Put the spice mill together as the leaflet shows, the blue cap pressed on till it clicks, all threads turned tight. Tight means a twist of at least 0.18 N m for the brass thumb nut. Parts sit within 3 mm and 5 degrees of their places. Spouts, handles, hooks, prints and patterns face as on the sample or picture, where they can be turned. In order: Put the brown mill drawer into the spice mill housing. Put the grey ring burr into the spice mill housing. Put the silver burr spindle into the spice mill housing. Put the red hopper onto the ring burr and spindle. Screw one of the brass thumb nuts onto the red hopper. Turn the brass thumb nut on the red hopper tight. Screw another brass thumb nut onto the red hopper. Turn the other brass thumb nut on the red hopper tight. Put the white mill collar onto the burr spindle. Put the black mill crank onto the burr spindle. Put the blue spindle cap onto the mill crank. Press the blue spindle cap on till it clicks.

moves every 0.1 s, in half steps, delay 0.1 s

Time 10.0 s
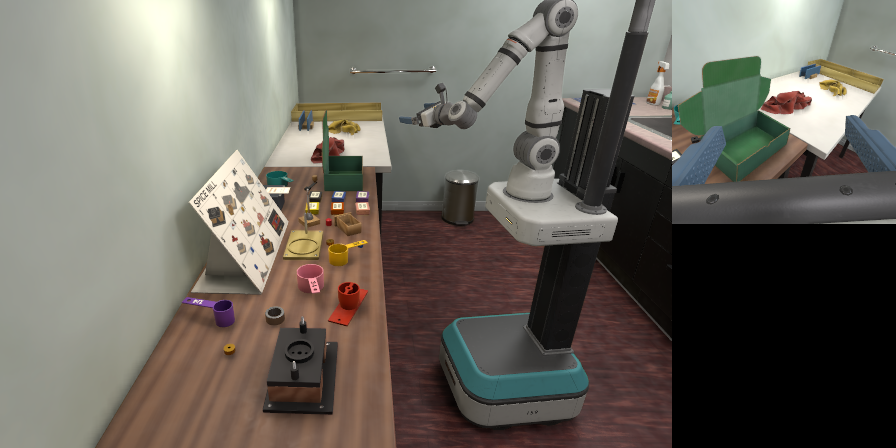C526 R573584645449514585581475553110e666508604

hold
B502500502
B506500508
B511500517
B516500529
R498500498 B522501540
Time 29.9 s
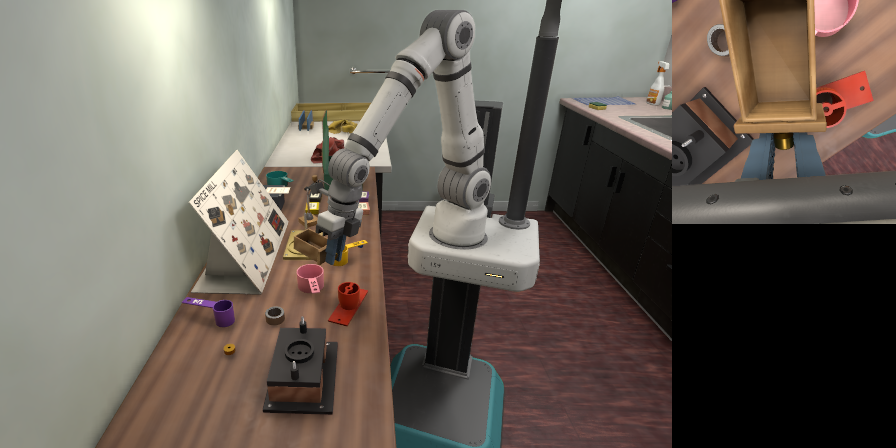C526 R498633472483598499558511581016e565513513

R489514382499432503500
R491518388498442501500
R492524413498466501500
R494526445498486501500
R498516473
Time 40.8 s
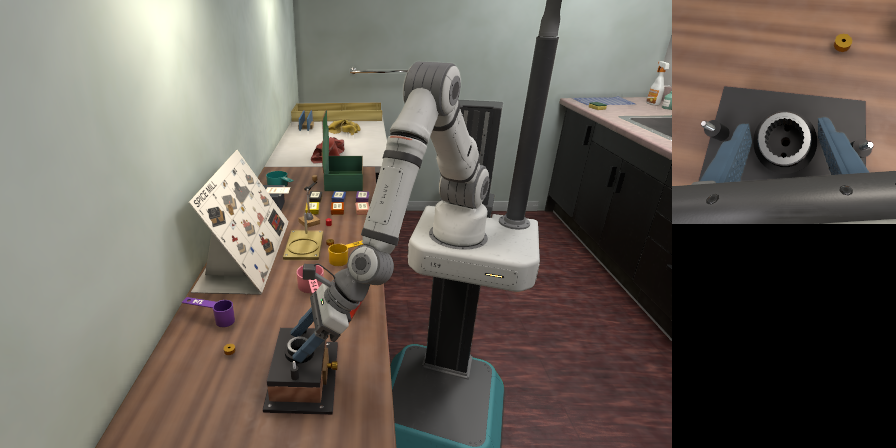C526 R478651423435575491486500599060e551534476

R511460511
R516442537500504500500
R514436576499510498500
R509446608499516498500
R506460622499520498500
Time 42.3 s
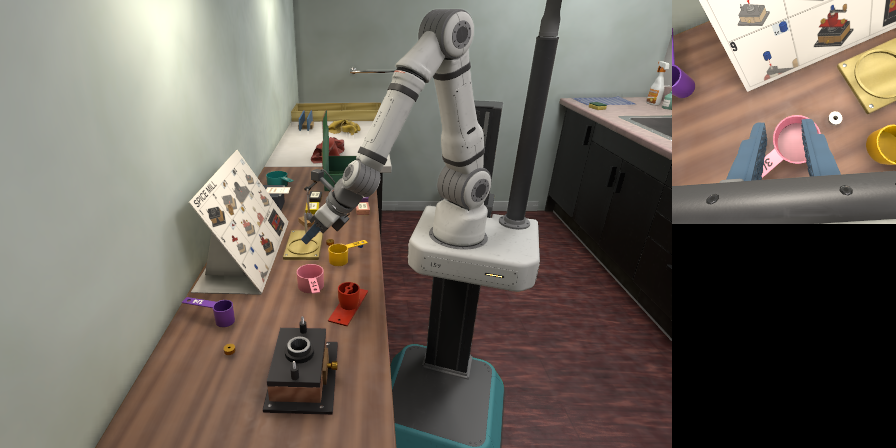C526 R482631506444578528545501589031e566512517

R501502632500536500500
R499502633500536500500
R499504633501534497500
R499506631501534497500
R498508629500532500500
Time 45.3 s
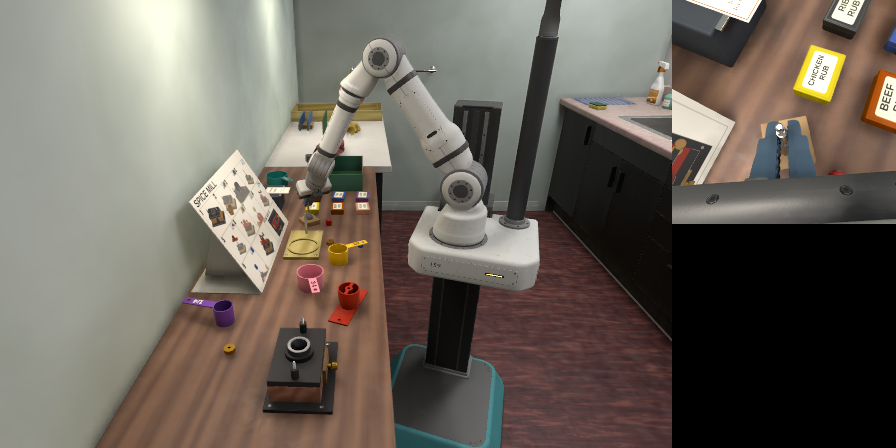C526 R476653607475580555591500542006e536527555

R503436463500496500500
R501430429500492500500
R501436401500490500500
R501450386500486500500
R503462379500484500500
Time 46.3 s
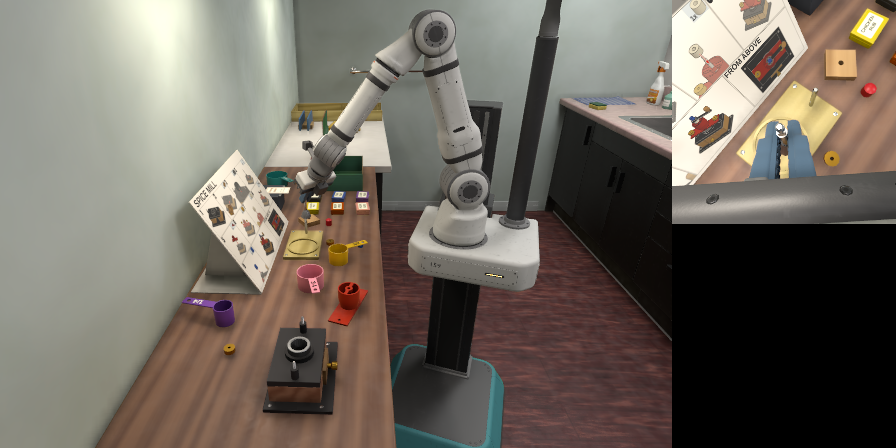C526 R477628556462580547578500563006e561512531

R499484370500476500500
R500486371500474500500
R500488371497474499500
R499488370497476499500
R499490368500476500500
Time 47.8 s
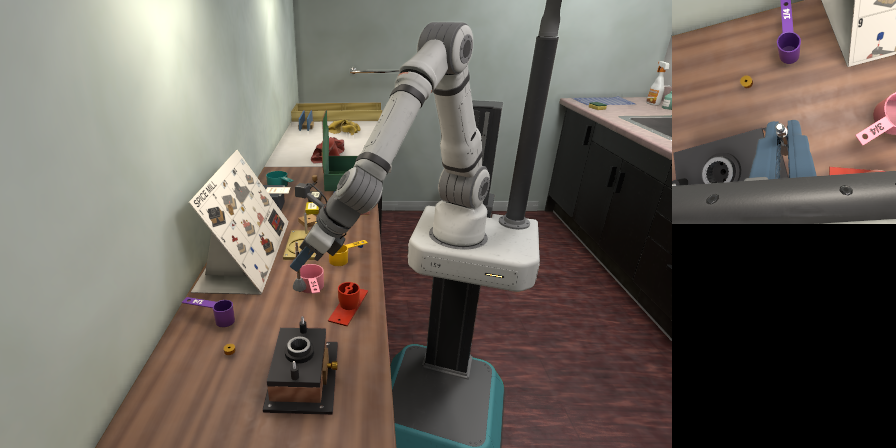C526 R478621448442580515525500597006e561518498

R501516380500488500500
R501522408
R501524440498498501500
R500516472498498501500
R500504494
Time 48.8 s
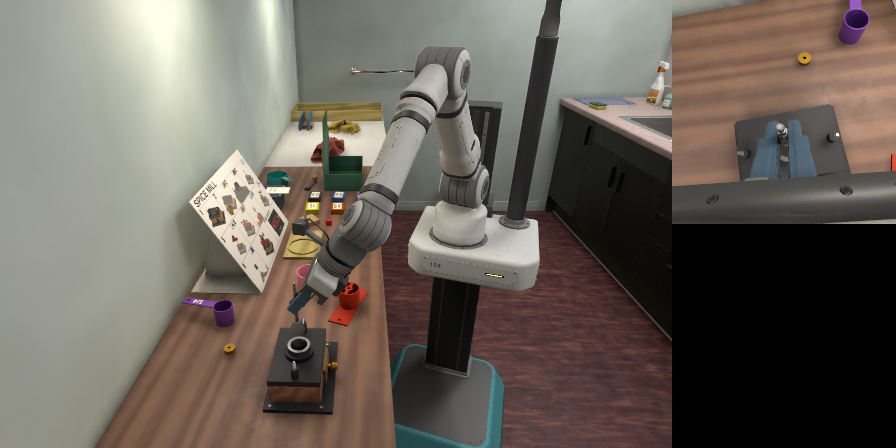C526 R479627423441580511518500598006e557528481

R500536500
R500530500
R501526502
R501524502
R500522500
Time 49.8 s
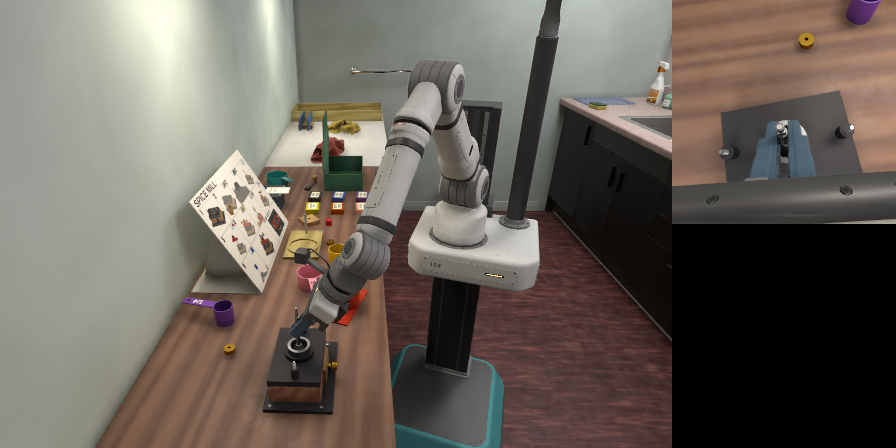C526 R479642423441580511518500598006e553534475

hold
R500502500500500500514
hold
hold
hold
hold
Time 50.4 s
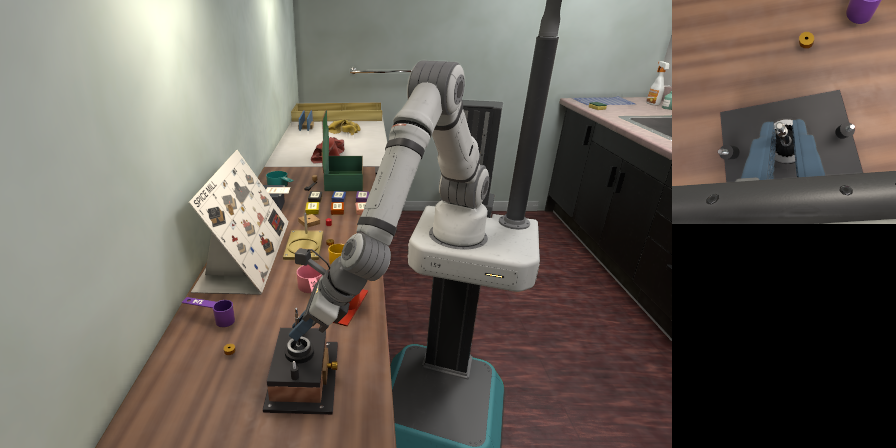C526 R479643423441580511518500598020e553534475

hold
R503496501
R515478501
R531458508500502500500
R548448537500506500500
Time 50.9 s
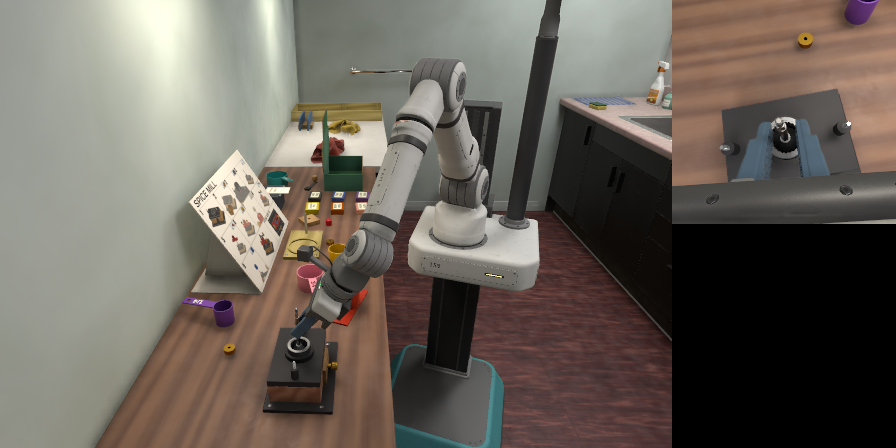C526 R481639423441580511518500598020e554533476

R559450570500512500540
R564462595500516500540
R567476607501520502540
R564488612503522501540
R561498614503522501539
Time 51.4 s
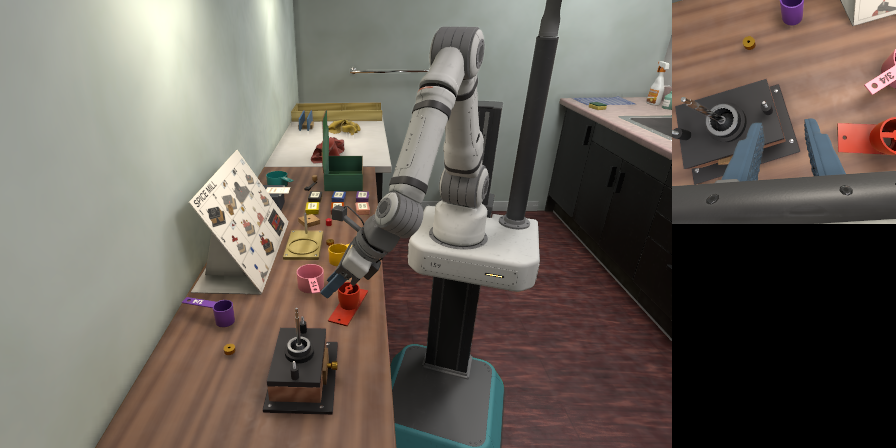C526 R497629445442579518531501595041e566520491

R558512617503524501500
R553526617503522501500
R541548606503520501500
R526566591500518500500
R510568558500512500500
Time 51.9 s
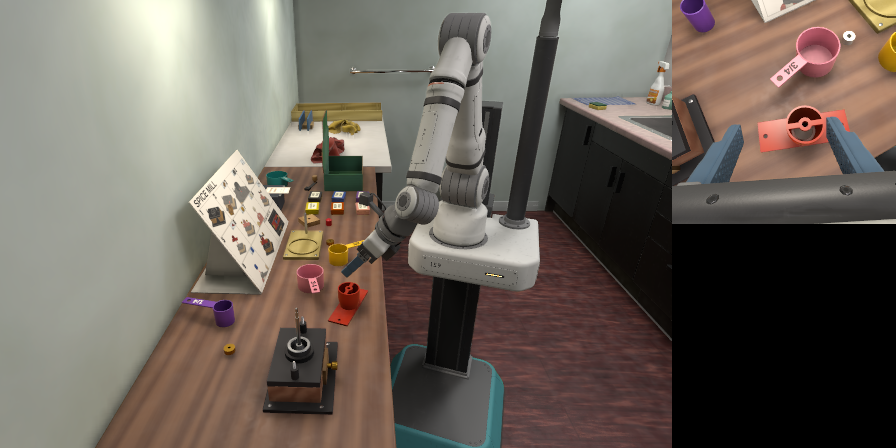C526 R511637475445578530548500588076e572514502

R501556530502506499500
R498532511
hold
hold
hold
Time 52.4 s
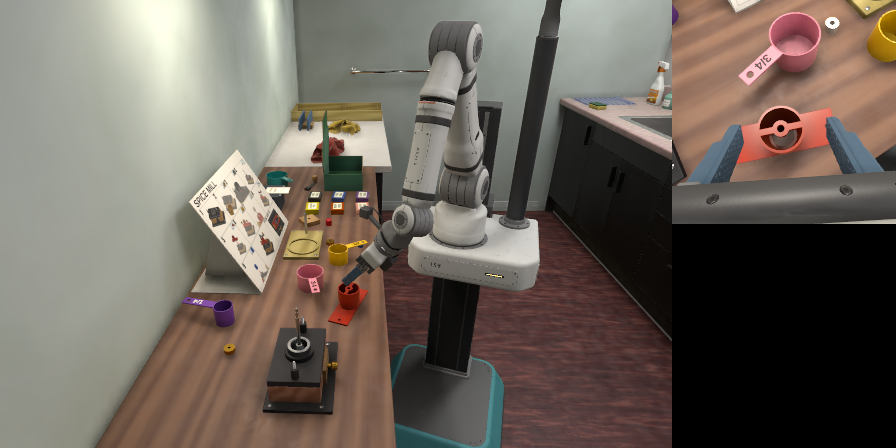C526 R511647481447578533552500585076e566517496

hold
hold
R493520498
R486540497
R483552500
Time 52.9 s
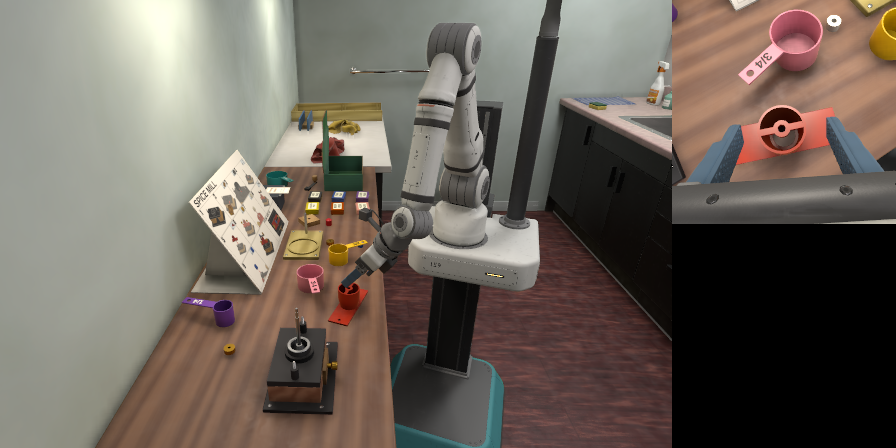C526 R510650481447578533552500585076e565518495

R485552506
R488542509
R491528505500500500475
R497514503
hold
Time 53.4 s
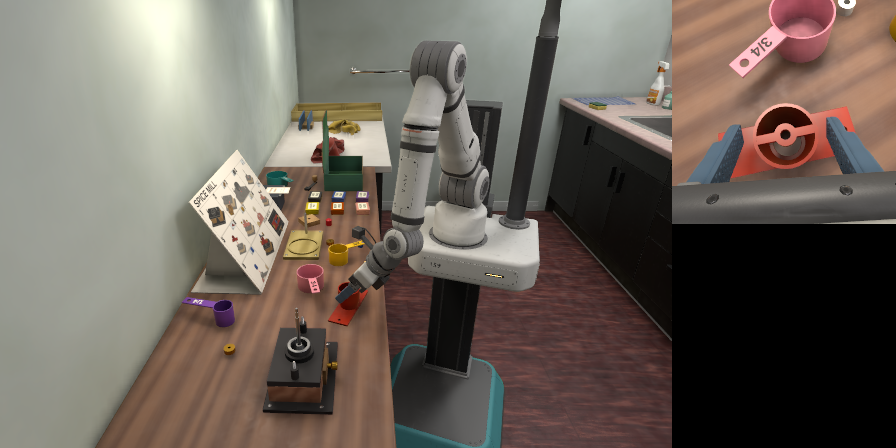C526 R507661482447578533552500585076e556526486

R501500502
hold
hold
R499496498
R501476491500500500493
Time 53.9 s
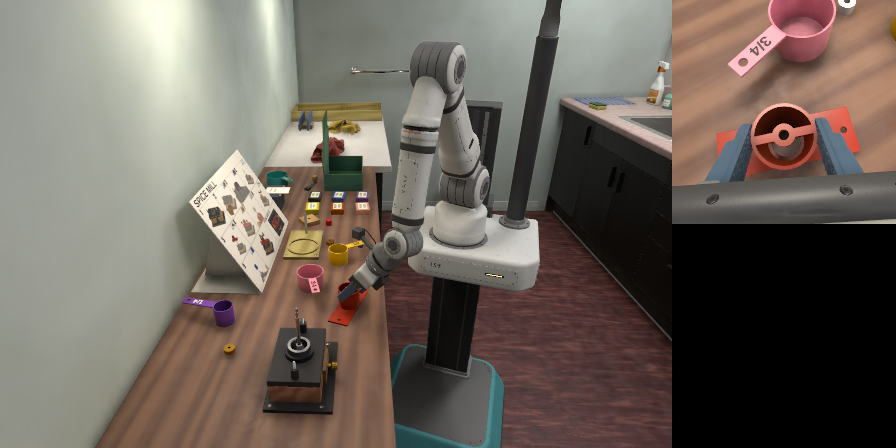C526 R507661482447578533552500585055e555526486

R503450480500498500504
R504428455498494501500
R503418430498490501500
R497418413500486500500
R488422408500484500500
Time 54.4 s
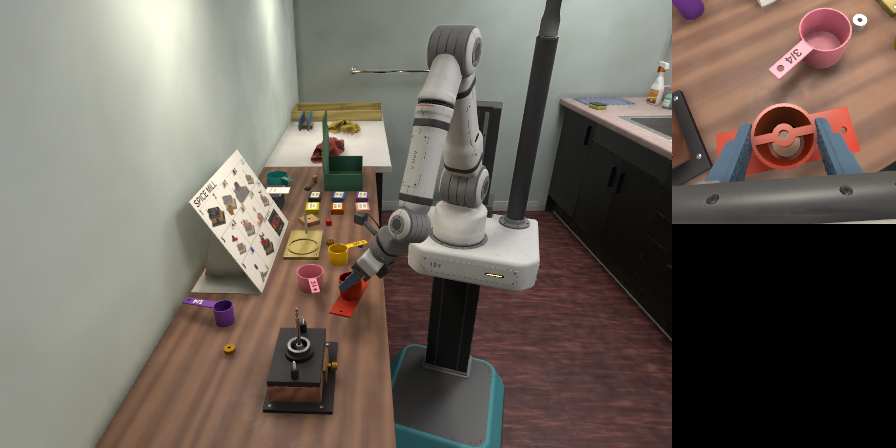C526 R507644470445578529547500588055e565519493

R479424405500484500500
R472426406501482502500
R462428407501482502500
R453430411500482500500
R444434414498482501500
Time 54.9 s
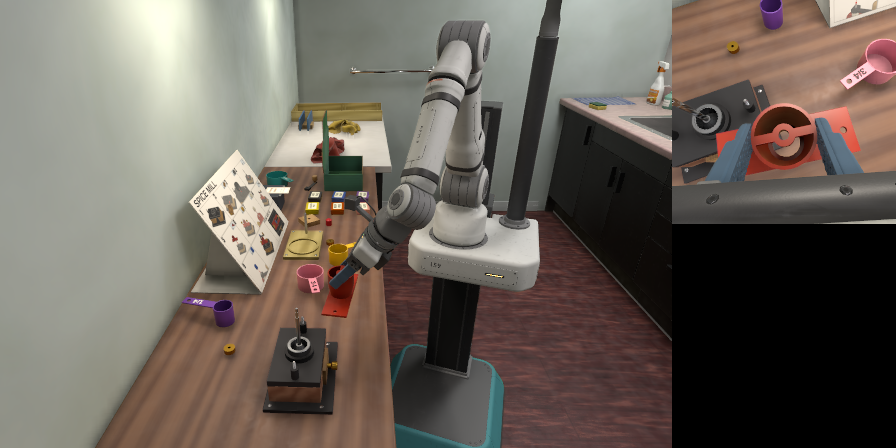C526 R500624445441578521532499595055e570517495

R434440418498484501500
R426452425500486500500
R426468436501490502500
R443498458499494503500
R466526479
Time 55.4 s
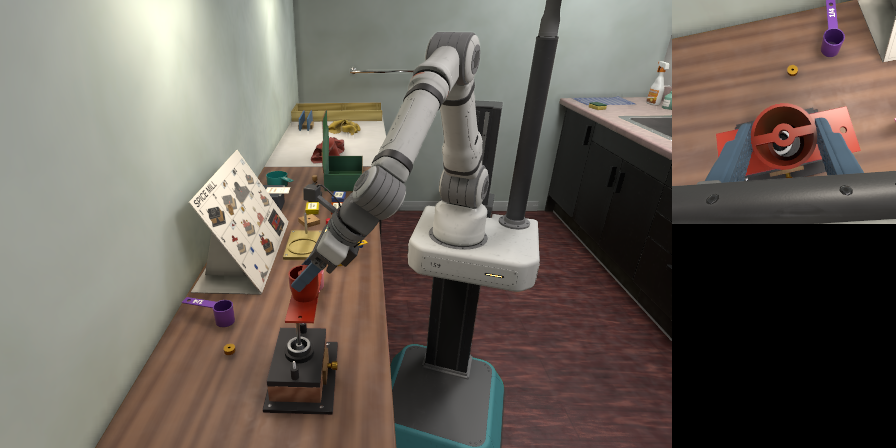C526 R482611425439578513521499598055e563522488

R485546493
R497554499
R503552501
R503542501
R501524502
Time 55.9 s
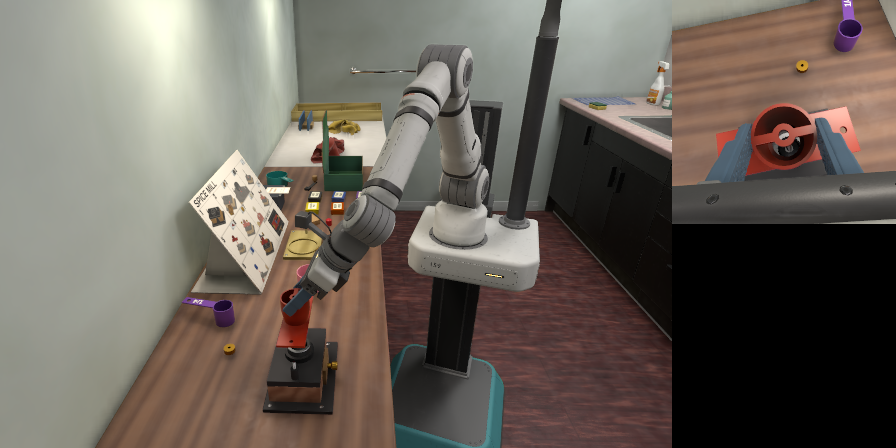C526 R479624423439578513520500598055e558527482

hold
hold
hold
hold
R502500499502500499500
R504504500
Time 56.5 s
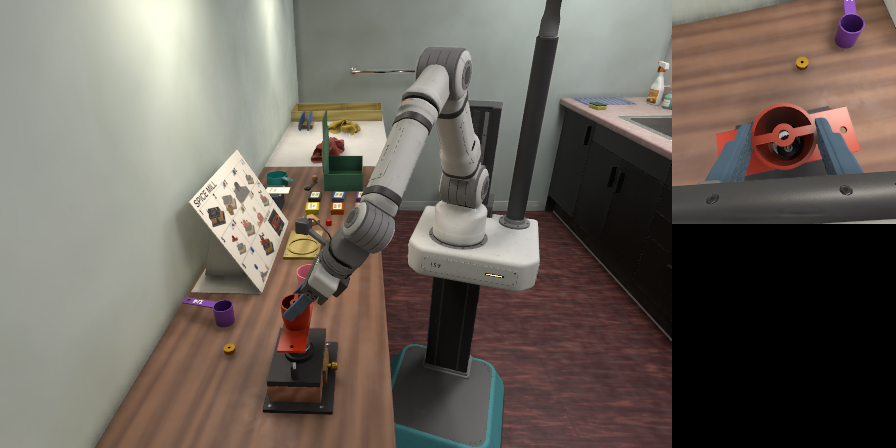C526 R479626423439578513520500598055e557528481

R503510501
R501514502
R500518500
R500522500
R500522500
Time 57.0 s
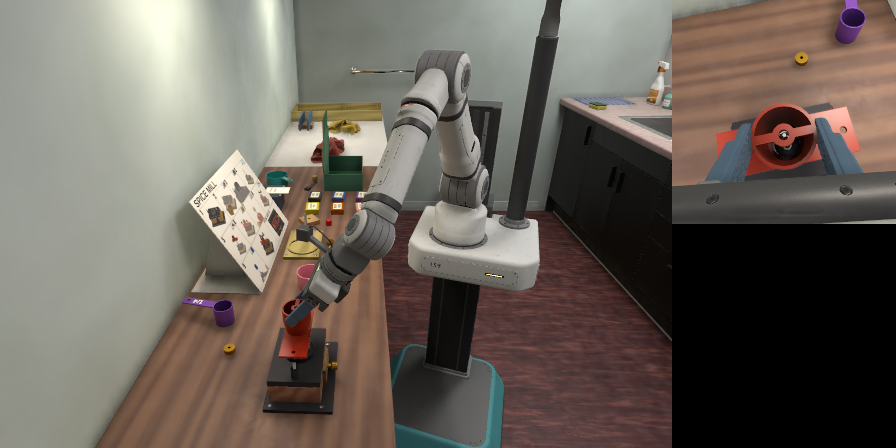C526 R479630423439578513520499598055e557529479

R501522502
R503522501
R502522499
R499522498
R500520500
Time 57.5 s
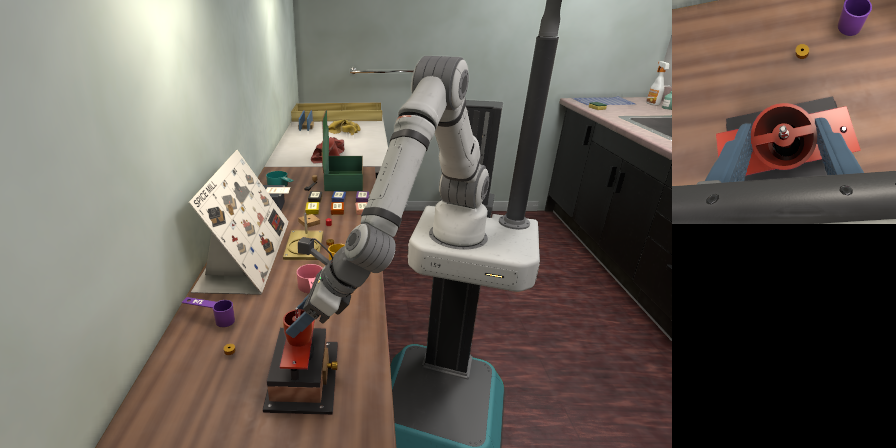C526 R479637423439578513520499598055e555532477

R500510500
hold
hold
R500502500502500499514
hold
hold
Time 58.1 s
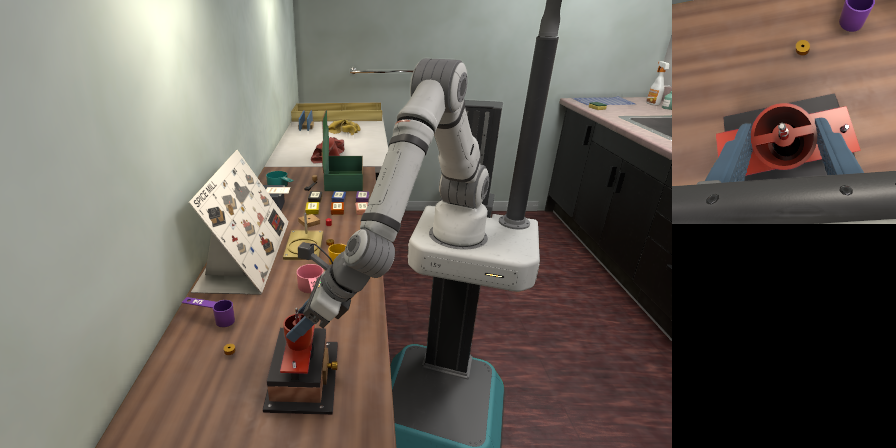C526 R479639423439578513520499598057e554533475

hold
R502494499
R508476499
R508456499500498500500
R485454510498494494500
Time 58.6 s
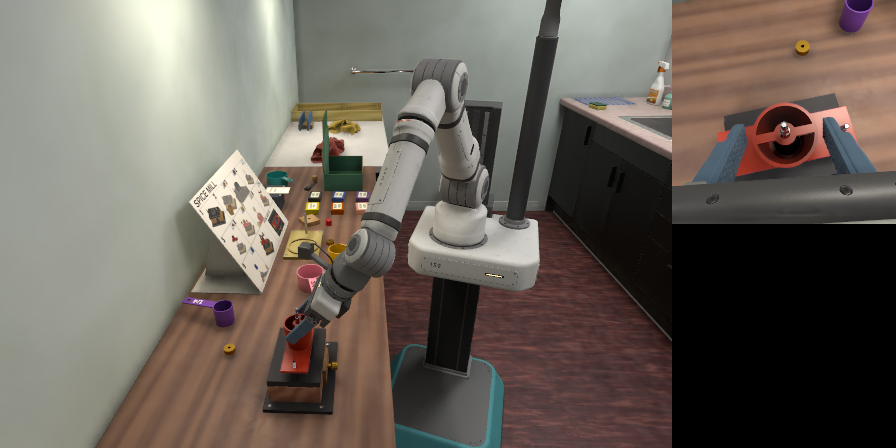C526 R480637423439578514520498598069e555532476

R450468521497490486476
R422490530497482475500
R408510533496474467500
R408522533497470465500
R412530534498470462500
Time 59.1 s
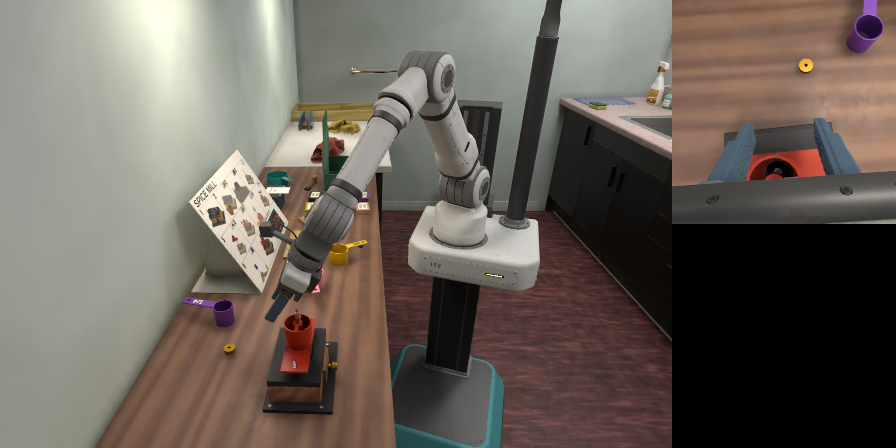C526 R466631429452588504507498600048e547531484

R415544535501468459500
R415558535505464457500
R424578531506466459500
R442590527506472466500
R466580517505480479500
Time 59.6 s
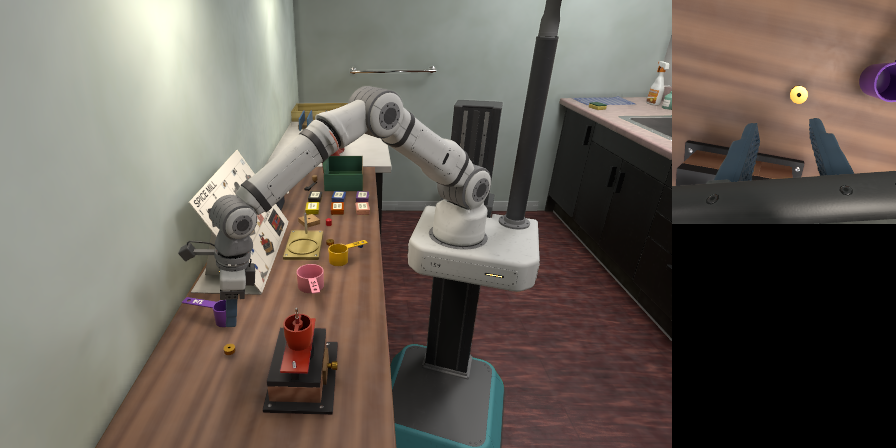C526 R442645438489599498476499597045e521551486

R486560508503488490500
R496530501501496497500
hold
R500500500
hold
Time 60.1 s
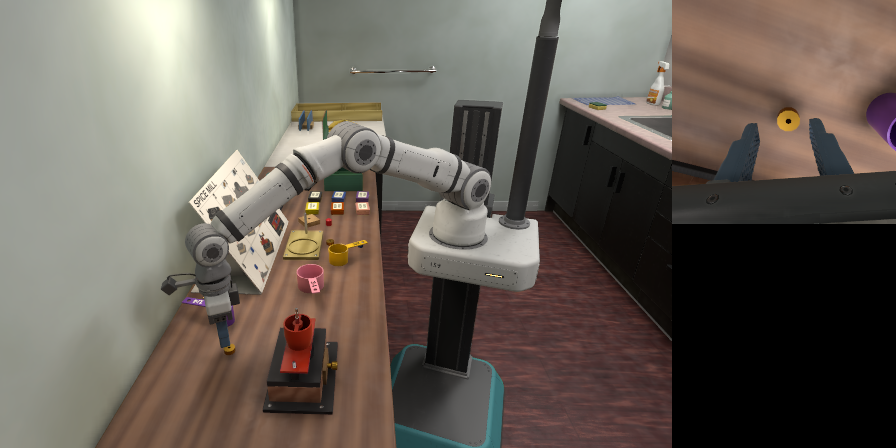C526 R437659440500600500467500594045e512566485

R503504501500502500500
R507526506500510500500
R511548511500516500500
R507552508500512500500
R501542504500506500477
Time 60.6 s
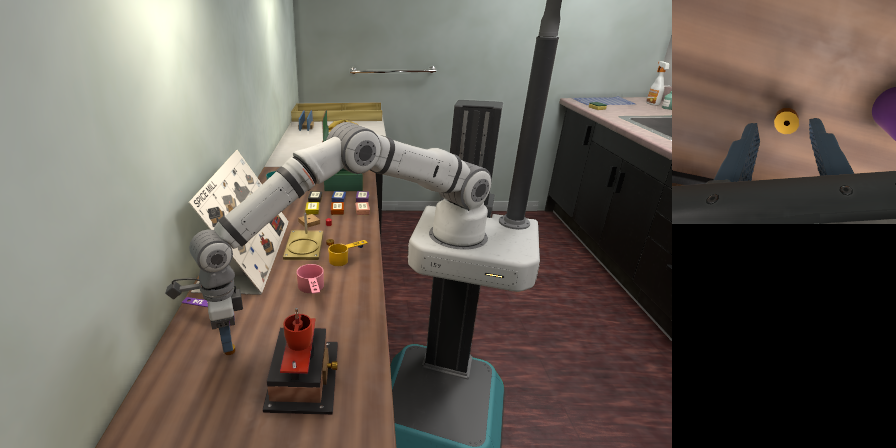C526 R439665442500600500473500596045e512567485

R501522502
hold
hold
R500500500
hold
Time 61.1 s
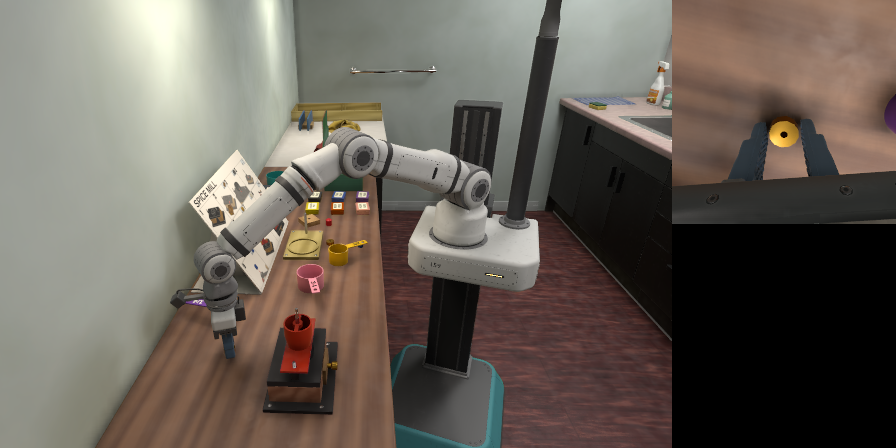C526 R439670442500600500476500597026e511569484

R499496498500498500494
R499476487
R503450473500496500500
R509430445500490500500
R521424421500482500500
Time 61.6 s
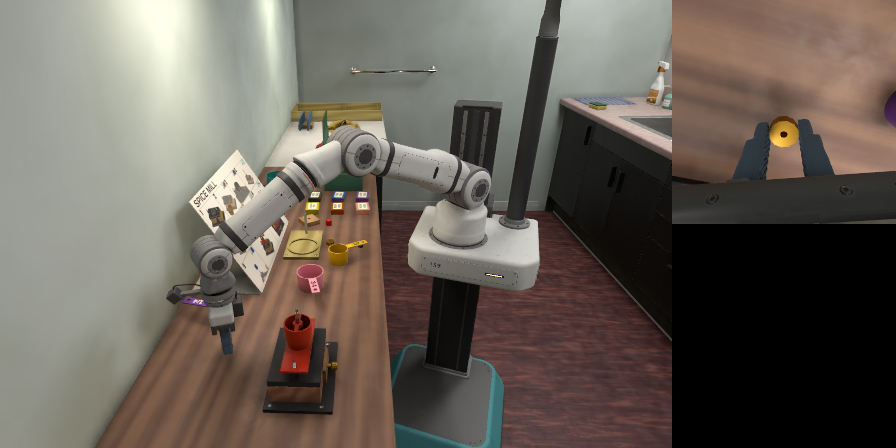C526 R440663438500600500473500596025e512568483

R539424412500478500500
R557426418500474500500
R574432431500472500500
R589438442500474500500
R601448455499478498500
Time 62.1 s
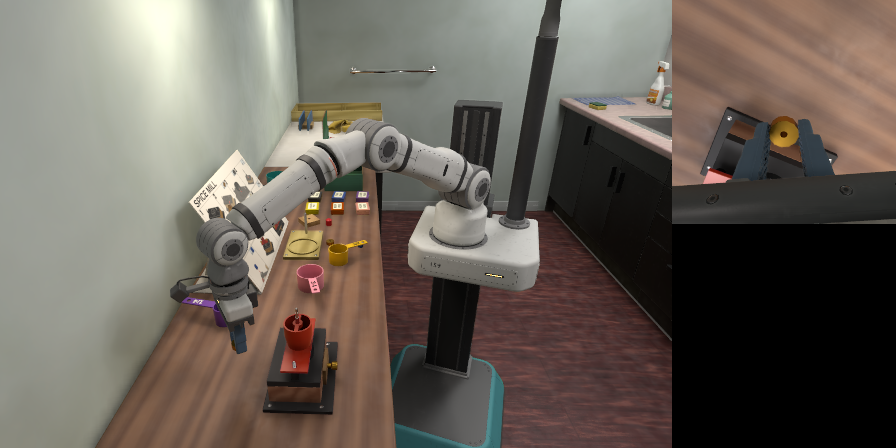C526 R454644416500600500452499587025e522562475

R606460468499480498500
R588480477500486500500
R561494481500494500500
R530502489499498498500
hold
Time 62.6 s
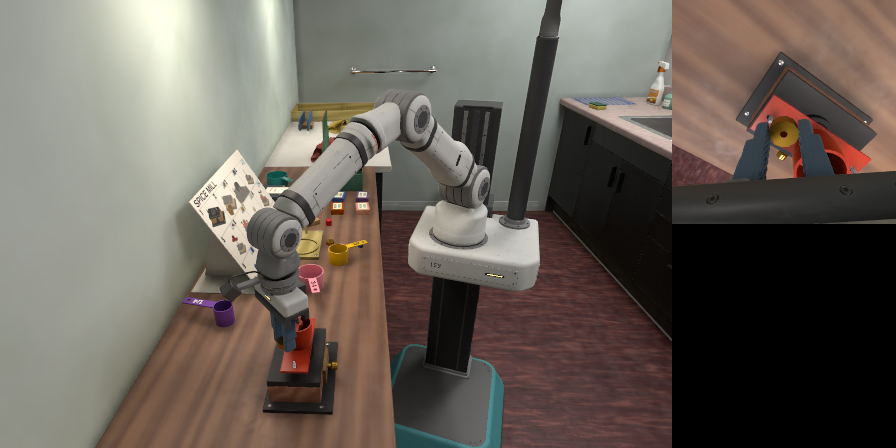C526 R476637409500600500441500580025e536547473

hold
hold
R510514494
R520528490
R516532492
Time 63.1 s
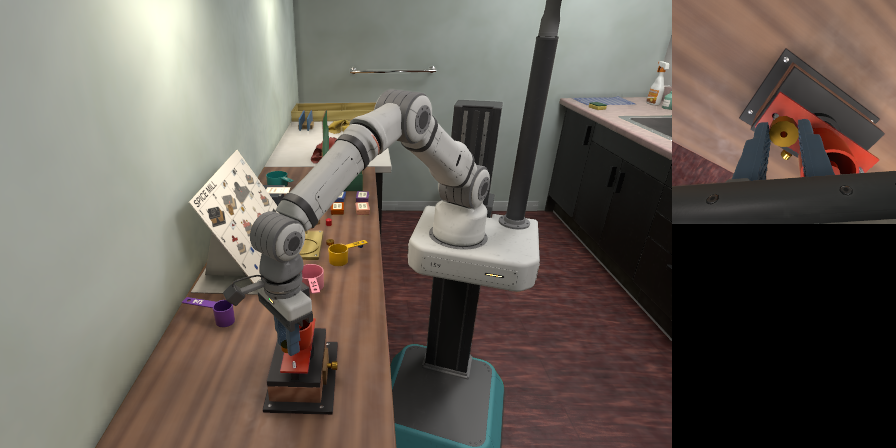C526 R478639408500600500441500580025e537547473

R507528495
R502526499
R500522500
R500512500
hold
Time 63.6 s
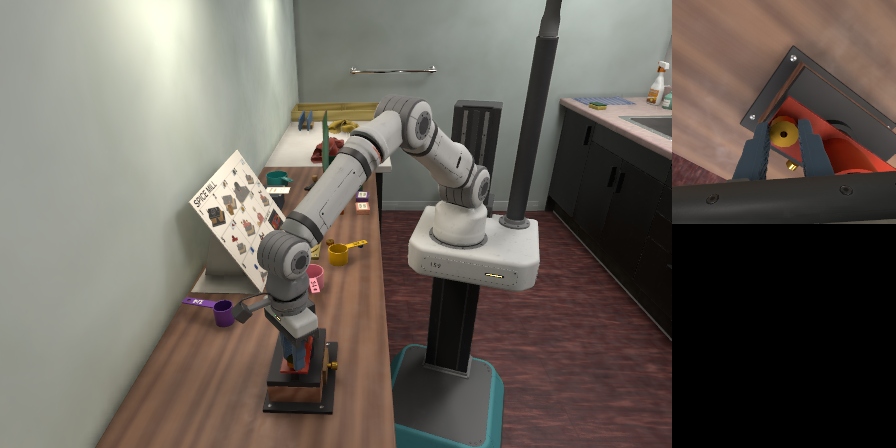C526 R480646407500600500440500580025e536549471

hold
R500500500500528500500
R500500500500560500500
R500500500500588500500
R500500500500606500500
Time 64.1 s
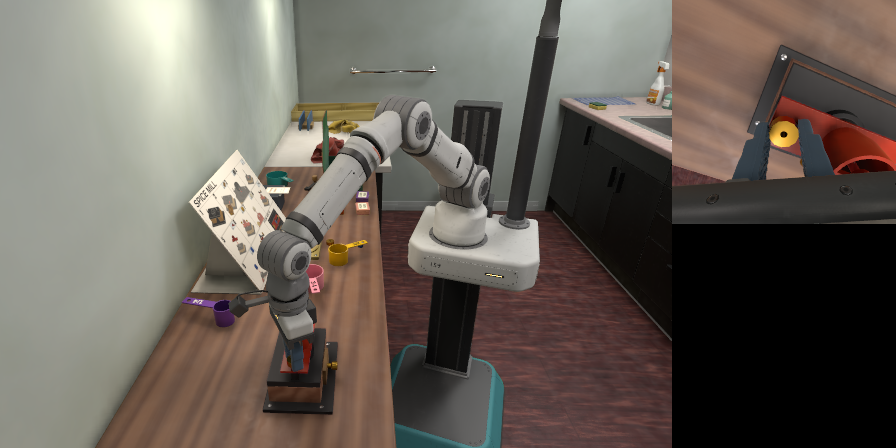C526 R480646407500600500467500595025e536550471

R500500500500612500500
R500500500500614500500
R498500501502614499500
R498500501502614499500
R499500503500614500500
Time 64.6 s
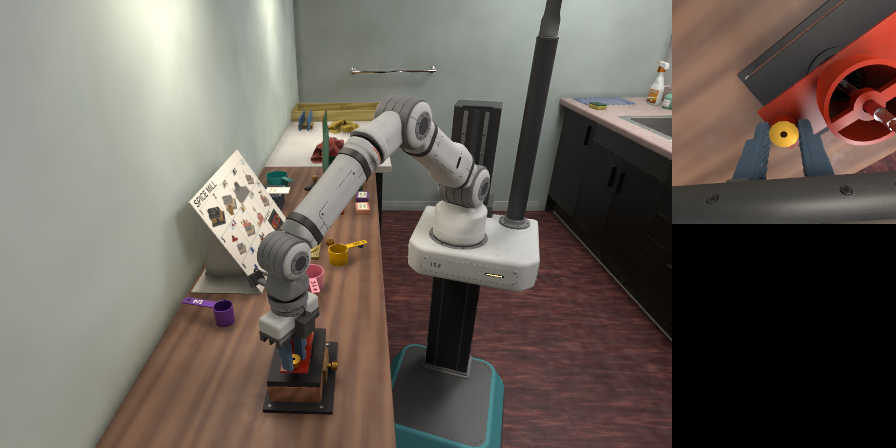C526 R480646406500600500567500574025e536550470

R499500503500614500500
R499500503502616499500
R499500503502616499500
R501500502502614499500
R501500502502614499500
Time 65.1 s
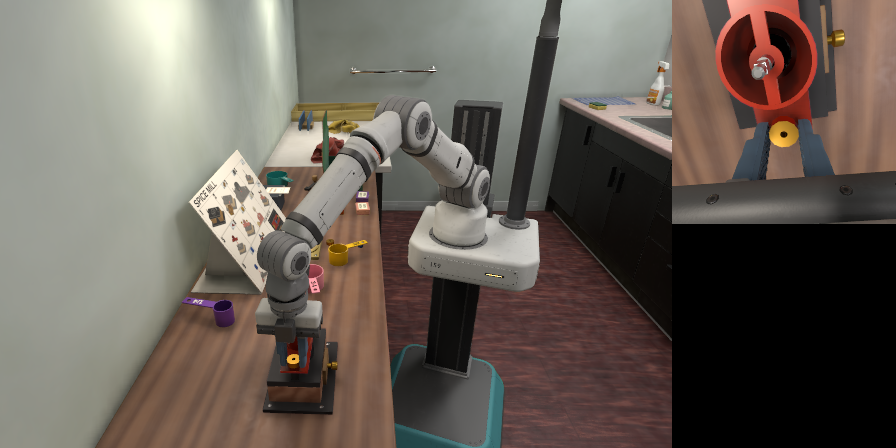C526 R479646406500600499597500475025e536550471

R501500502502614499500
R501500502500614500500
R501500502500614500500
R503500501500616500500
R503500501500616500500
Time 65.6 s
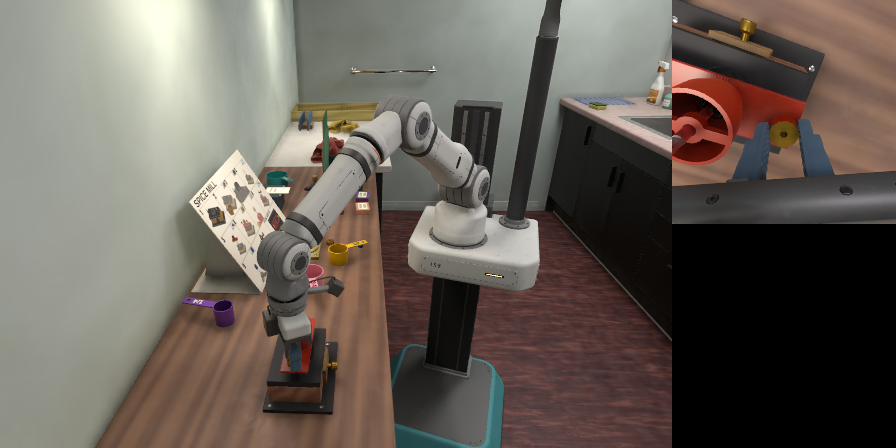C526 R479647407500600500524500403025e536550470

R503500501500614500500
R503500501499614498500
R503500501499614498500
R503500501500614500500
R503500501502614499500
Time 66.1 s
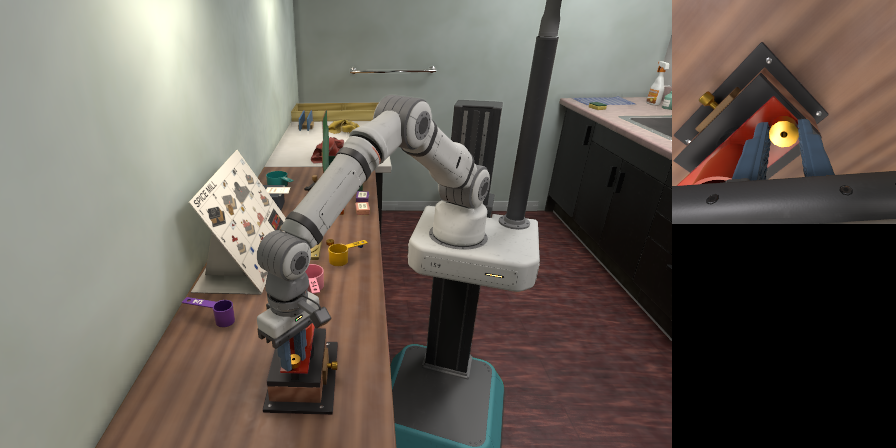C526 R479647407500600500425500433025e536549471

R502500499500614500500
R502500499500614500500
R502500499500616500500
R502500499500608500500
R502498499500566500500
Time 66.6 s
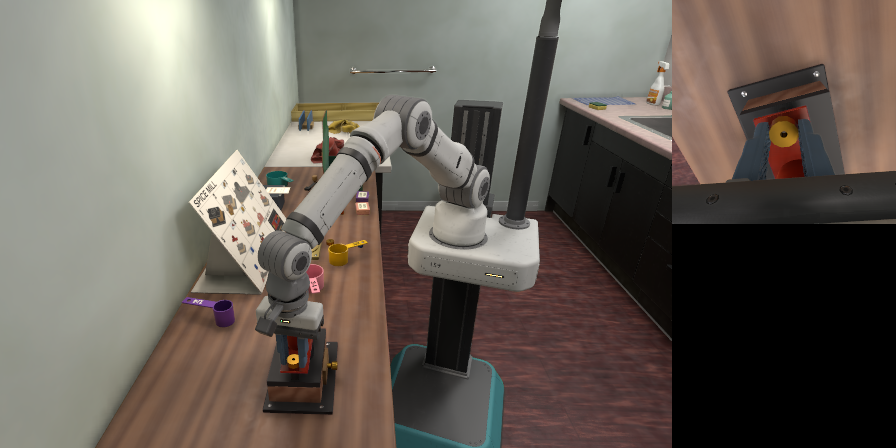C526 R480647407500600500406500534025e536549471

R500498500500524500500
hold
hold
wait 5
R500498500500488500510
R500498500500470500505
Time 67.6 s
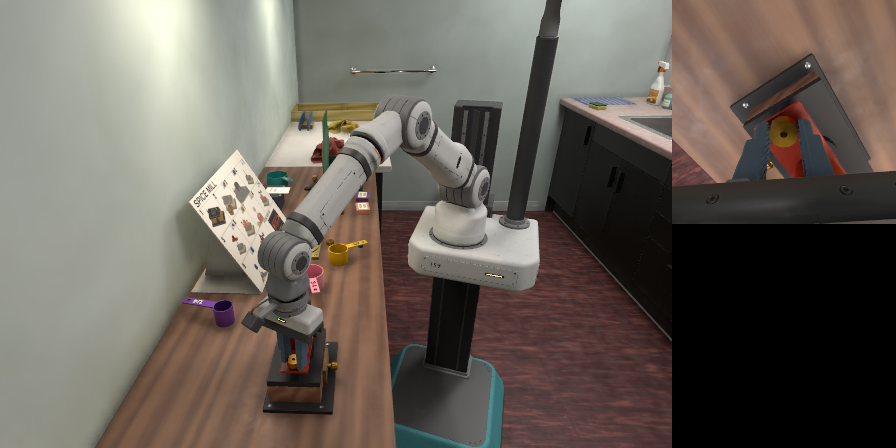C526 R480647407500600500415500552025e536549471

R500498500500434500500
R500500500500400500500
R500500500500386500500
R500500500499382498500
R500500500499382498500
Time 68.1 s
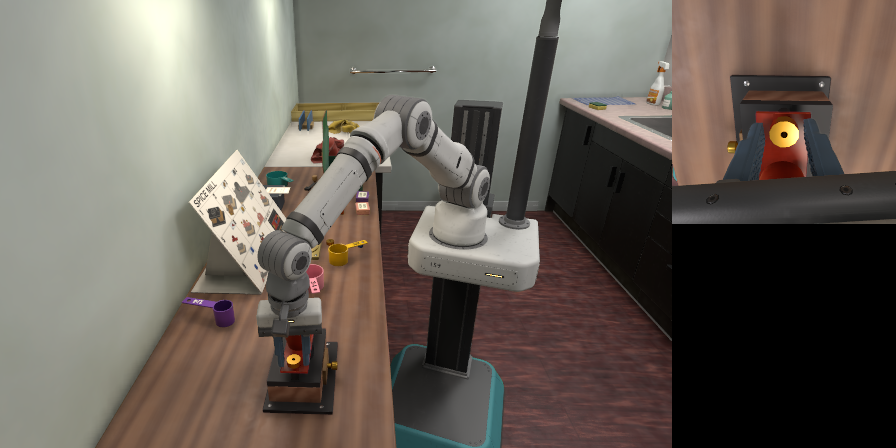C526 R479646407500600500401500486035e536549470

R500500500500382500500
R501500502500382500500
R501498502500382500500
R500498500500382500500
R500500500500382500500
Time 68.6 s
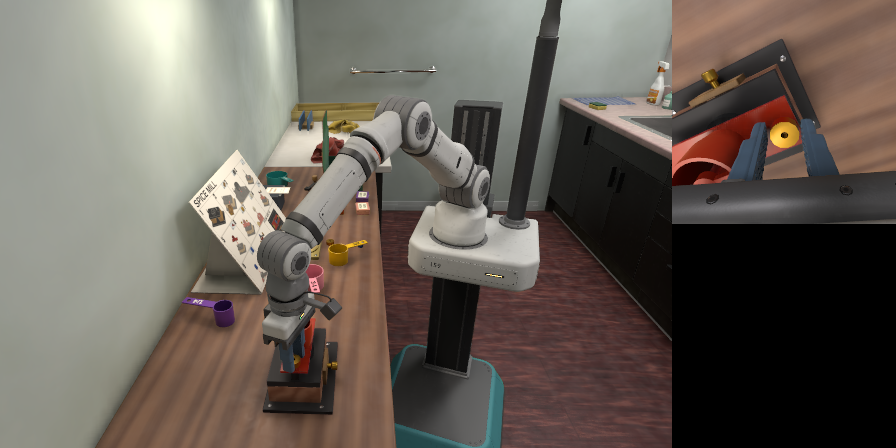C526 R479646407500600500470500405030e536550471

R500500500500382500500
R500500500500382500500
R500500500500380500500
R500500500500380500500
R501500502500382500500
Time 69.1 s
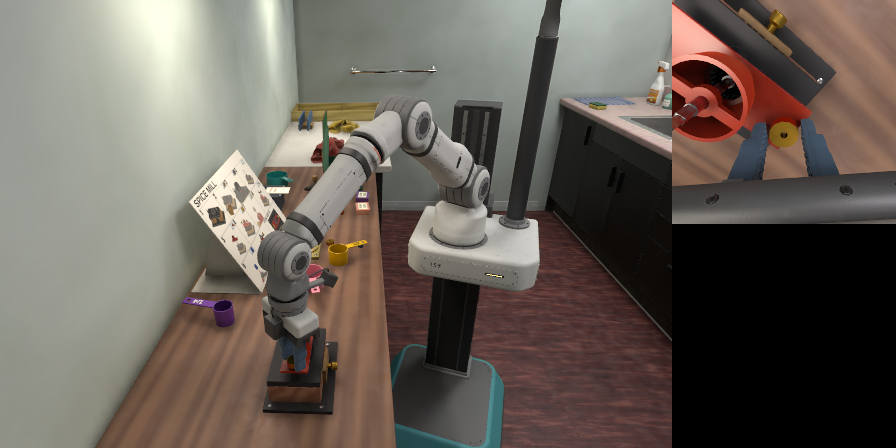C526 R479646407500600500573500432030e536550470

R501498502500382500500
R500498500500382500500
R500498500500382500500
R500500500500382500500
R500500500500382500500
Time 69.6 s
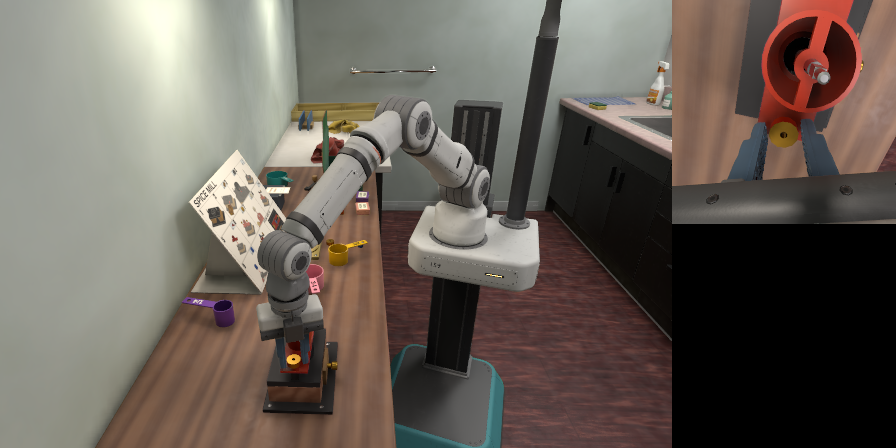C526 R480646407500600500593500536030e536549470

R500500500500382500500
R500500500500382500500
R500500500500382500500
R500498500500382500500
R501498502500382500500
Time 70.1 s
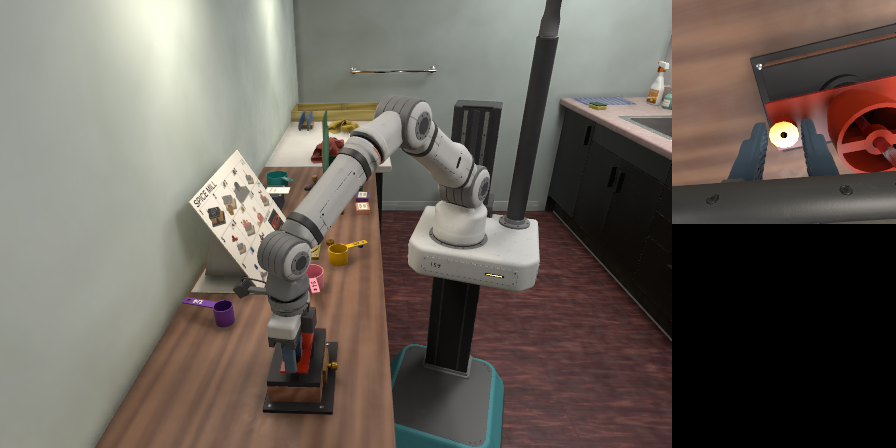C526 R479646407500600500509500600030e536550470

R501500502499392498492
R500500500499442498500
R500500500500504500500
R500500500500560500497
R500500500500600500500
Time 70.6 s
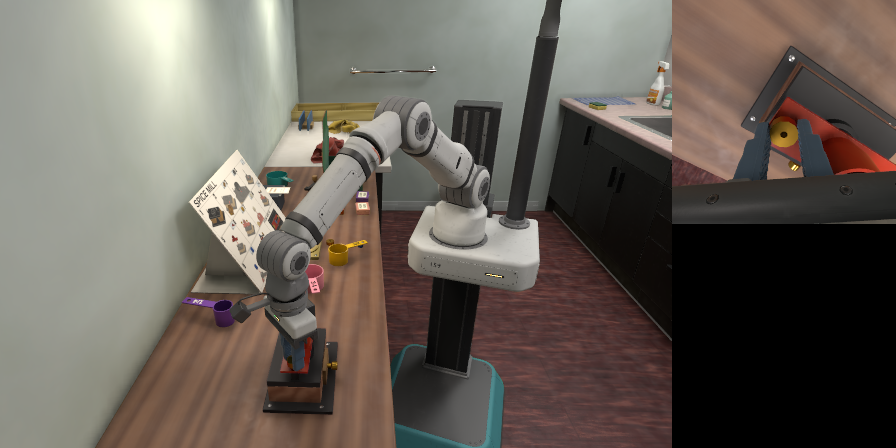C526 R480646407500600500446500584024e536550470

R500500500500616500500
R500500500501618502500
R500500500501618502500
R501500502500618500500
R501500502500618500500
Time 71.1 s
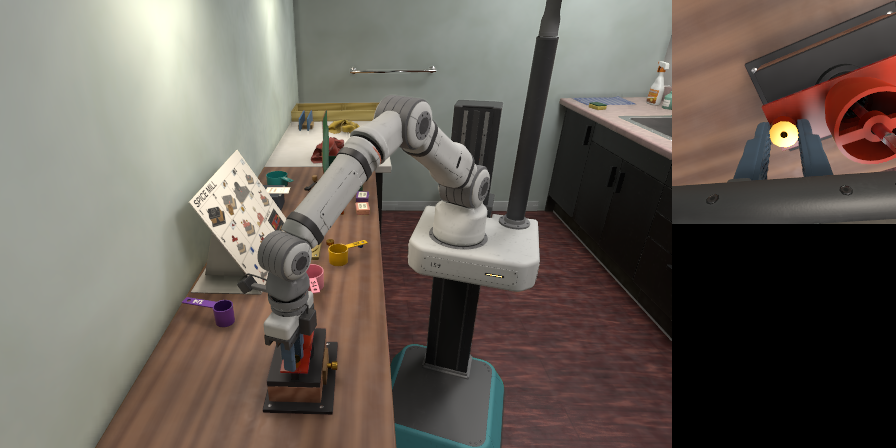C526 R480646407500600500545500589024e536549470

R501500502500618500500
R501498502500618500500
R501498502500618500500
R501498502500618500500
R501498502502620499500
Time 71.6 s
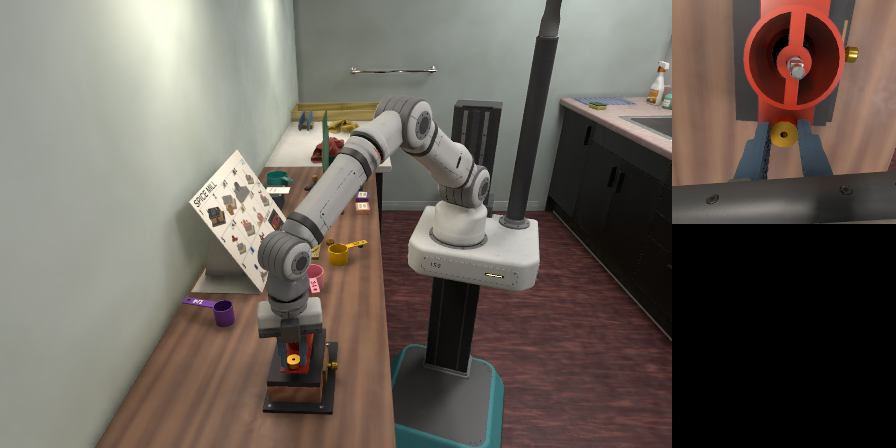C526 R479646407500600500600500499024e536549471

R501498502499620498500
R501498502500618500500
R501498502500618500500
R501498502500618500500
R501498502500618500500
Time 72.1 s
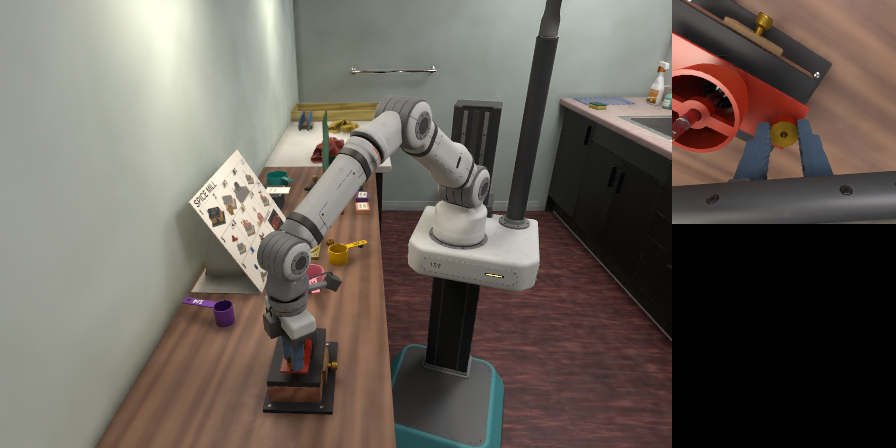C526 R479646407500600500542500409024e536549471

R501498502500618500500
R501498502500618500500
R501498502500618500500
R501498502500618500500
R500498500500618500500
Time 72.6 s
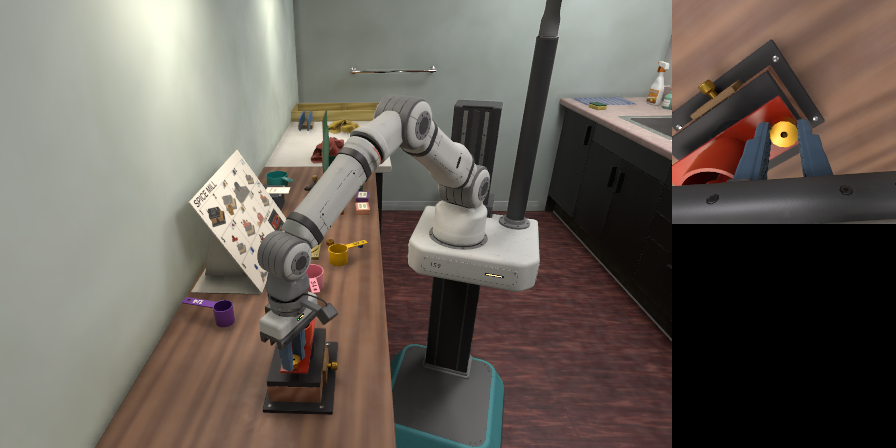C526 R479647407500600500437500423024e536549471

R500498500500618500500
R500498500500618500500
R500498500500618500500
R500498500500610500500
R500498500500570500500
